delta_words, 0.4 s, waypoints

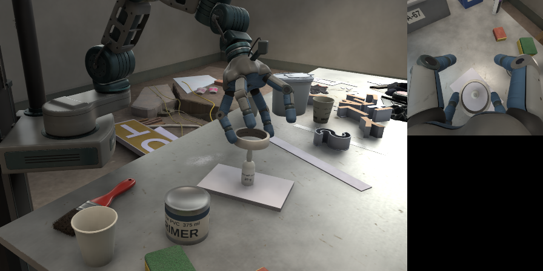R 127 281 729, 25 76 -60, -86 46 22, 113, tips 0 -66 158, 66 0 157, 0 66 158, -66 0 157. Camera 450, 1 39 92, 100 -2 0

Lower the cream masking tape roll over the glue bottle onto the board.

R down 13 tipaway 0 close 15t500500500i499500501m500493500r508500501
